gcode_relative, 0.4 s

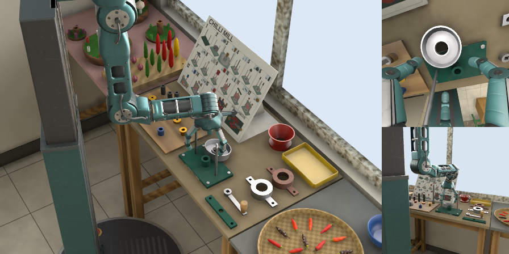R 348 65 80, -5 -1 -100, -36 -93 2, 106, tips 0 -61 153, 53 31 153, -53 31 153. Base. Camera 38 -1448 1590, 12 72 -68, 99 -17 0

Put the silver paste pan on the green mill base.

G91 G1 X33.7 Y13.1 Z-13.0 A-2.5 B6.4 C5.9 S106.4
